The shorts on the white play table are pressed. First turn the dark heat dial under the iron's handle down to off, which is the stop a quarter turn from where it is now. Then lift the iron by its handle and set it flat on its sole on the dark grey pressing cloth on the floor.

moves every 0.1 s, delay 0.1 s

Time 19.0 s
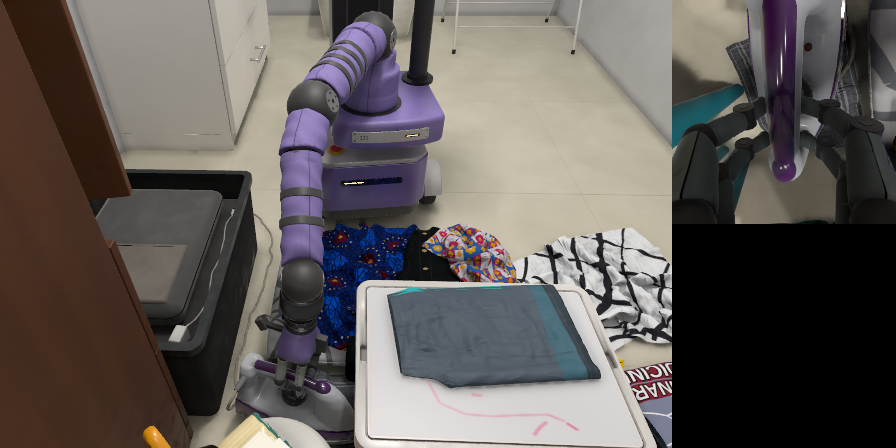C541 R479720391492598485532517593023t519480646i518520646m482520646r482480646e487613471

R500501501
R499501501
hold
R500503501t500523490i500469485m500469485r500529487
R500502500t500508498i500488497m500489497r500511497
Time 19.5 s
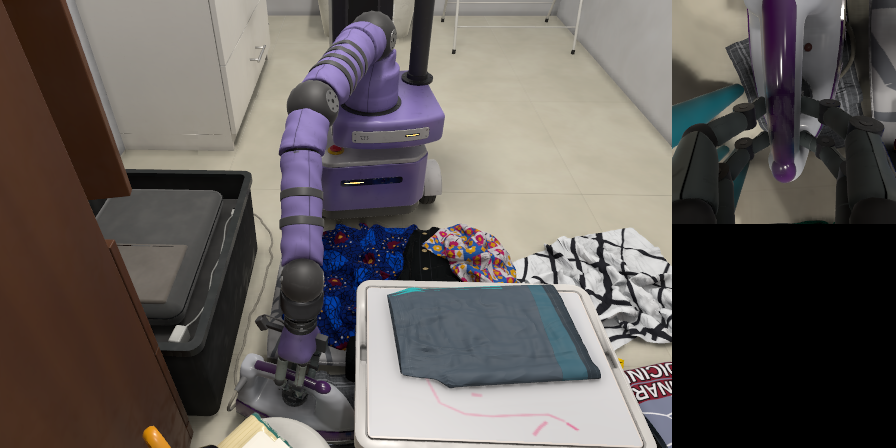C541 R478720391492598484533517593023t519480646i518519646m482520646r482480646e487613471

R500501501t500499500i500500501m500500501r500500501
R500501501t500499500i500501500m500501500r500499500
R500501501t500499500i500502500m500502500r500499500
Rt500499499i500502499m500502499r500499499
R500500501t500495500i500506500m500506500r500495500
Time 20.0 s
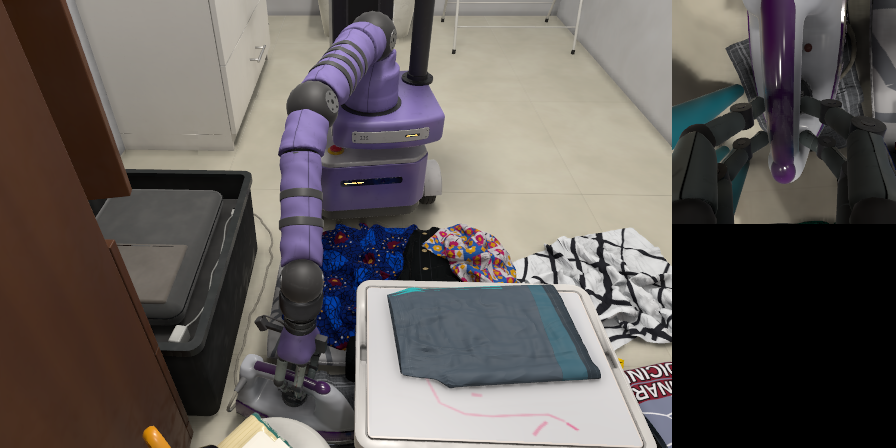C541 R478720392492598485533517593029t519477647i518522646m482523646r482477647e487613471

R501500500t500488499i500511500m500511500r500488499
R502498500t500485500i500516500m500515500r500484500
R501493501t500487500i500514500m500514500
R498486502m500509500
R496477506
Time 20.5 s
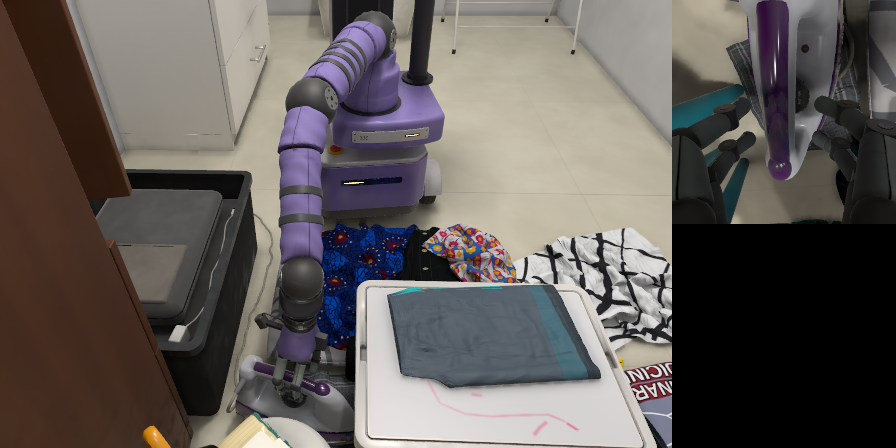C541 R478717392492598485533517593062t519461646i518538646m482539646r482461647e486610471

R494468508
R492460510r500499500
R492457511
R492458511
R494464510
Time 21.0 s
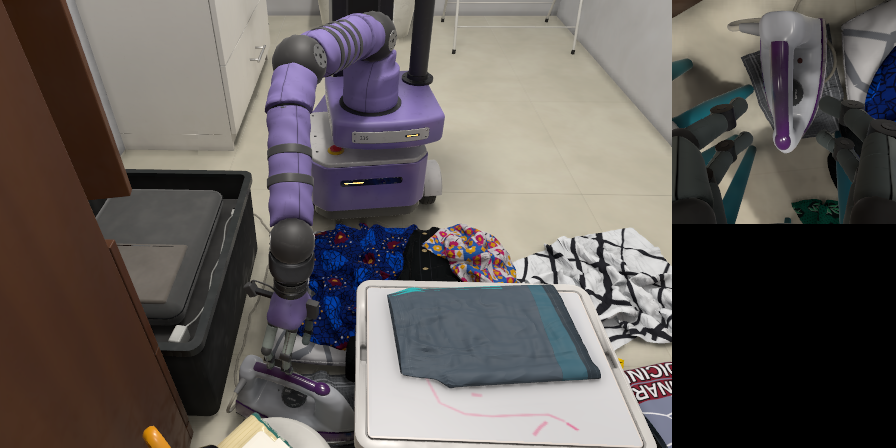C541 R474697397492598484532518593064t519460647i518540646m482540646r482460646e481589476

R494473507
R496483504
R497492502
R498497501
hold
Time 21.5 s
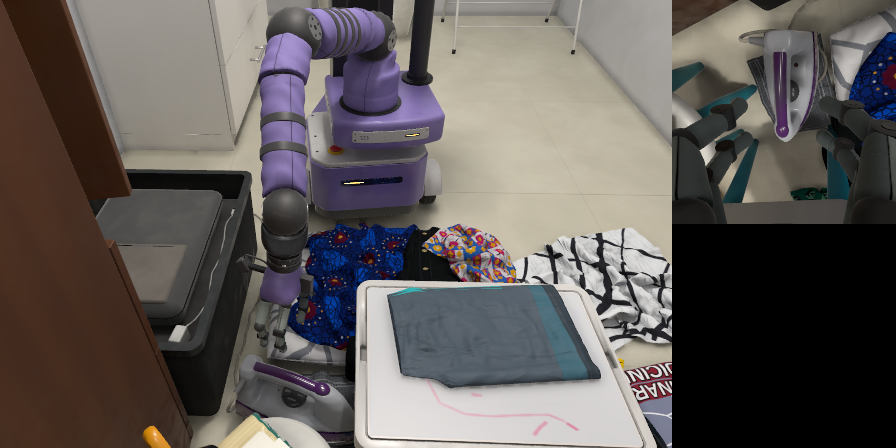C541 R472688399492598485533517593064t519460647i518540646m482540646r482460646e479582479

hold
hold
hold
R502500500
R502499500
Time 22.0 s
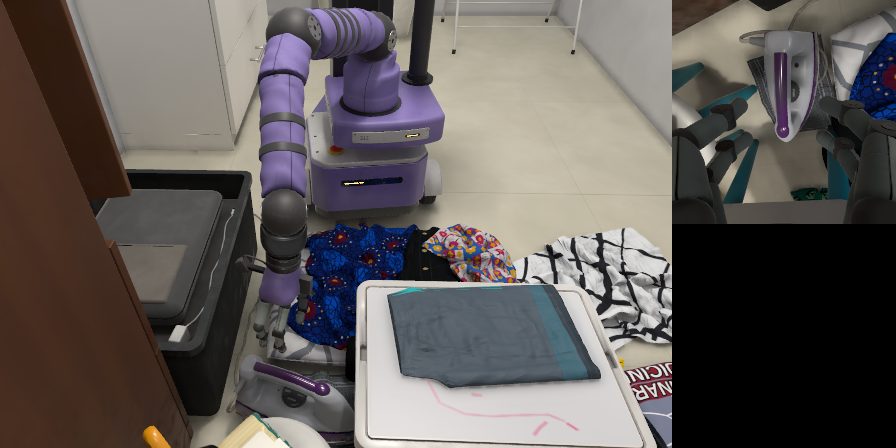C541 R472688399492598485533517593064t519460647i518540646m482540646r482460646e479582479

hold
hold
R503500499
hold
hold
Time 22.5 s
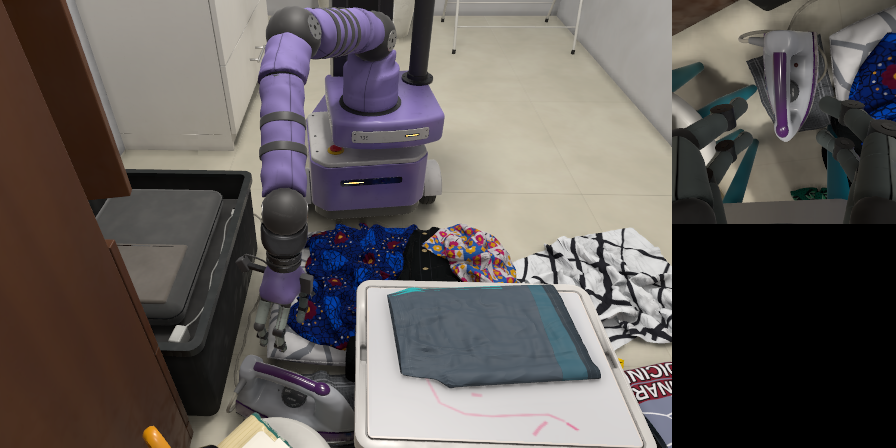C541 R473688399492598485533517593064t519460647i518540646m482540646r482460646e480582479

hold
hold
hold
hold
hold
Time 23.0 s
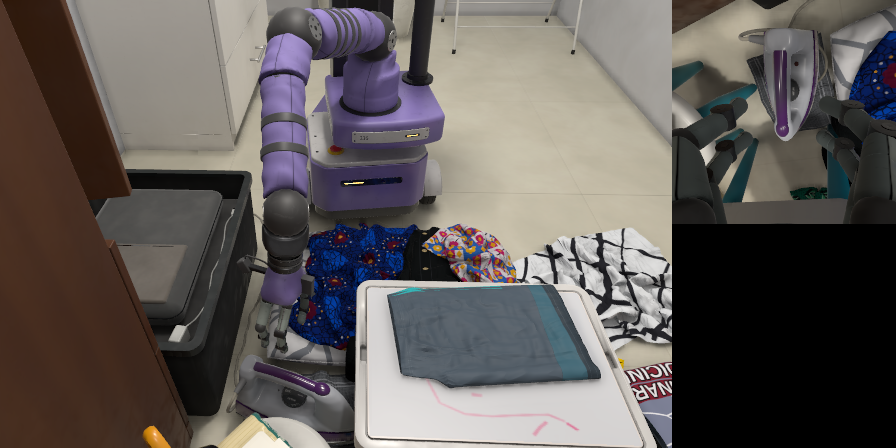C541 R474688399492598485532517593064t519460647i518540646m482540646r482460646e480582479

R498499501
hold
hold
R499500500
hold
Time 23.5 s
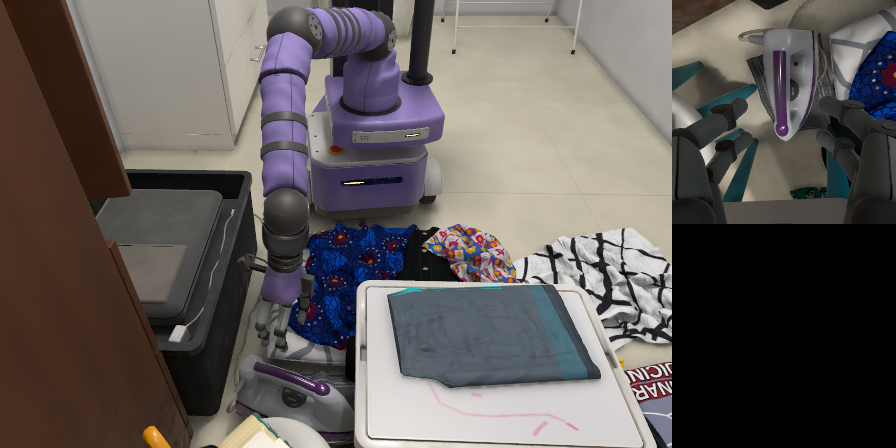C541 R473688399492598485533517593064t519460647i518540646m482540646r482460646e480582479

hold
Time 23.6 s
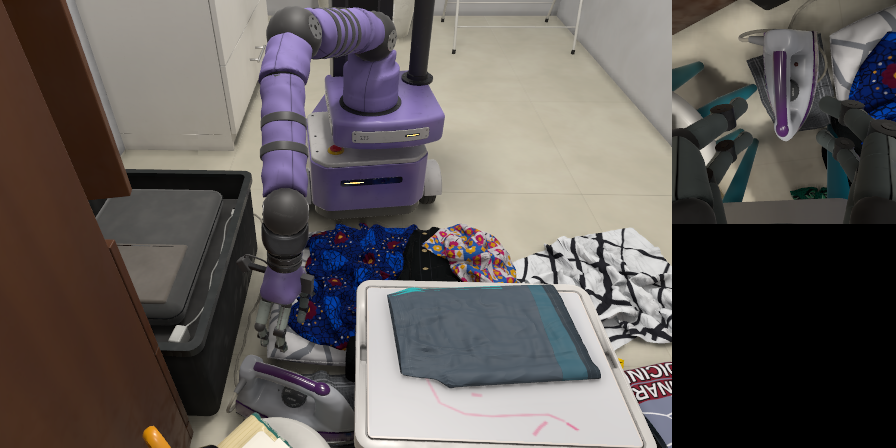C541 R473688399492598485533517593064t519460647i518540646m482540646r482460646e480582479

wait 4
R502499500
R501499501
R501500500
R501500499
hold
hold
hold
R500499500
hold
hold
R499500501
hold
R498500500
R498500500
done
